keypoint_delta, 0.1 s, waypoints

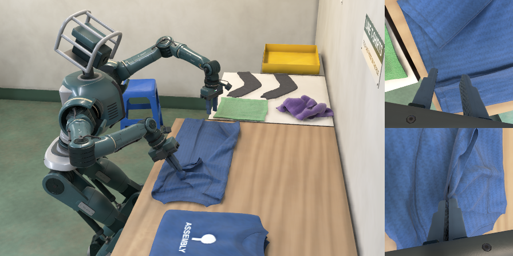R -79 982 1576, 53 84 -9, 82 -54 -17, 3. L 69 946 2026, 0 100 -1, -66 -1 -75, 34. Base. Camera 1836, -1 46 89, 100 2 0

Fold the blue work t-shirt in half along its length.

R500499500504498499497503501 L511504493494501506506501493 B500500501
